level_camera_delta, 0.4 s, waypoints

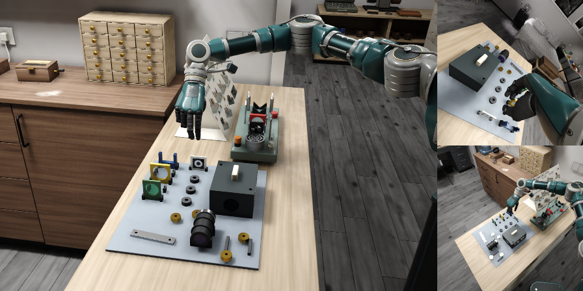R -53 544 1043, 0 100 -1, -15 -1 -99, 18, tips 15 31 124, 23 63 126, 6 63 126, -10 40 66, -22 39 60. Base. Camera 695, 1 49 87, 100 -2 0

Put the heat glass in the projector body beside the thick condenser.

R396524380500499501499t500500500i500500500m500500500r500500500l500500500 B500500500
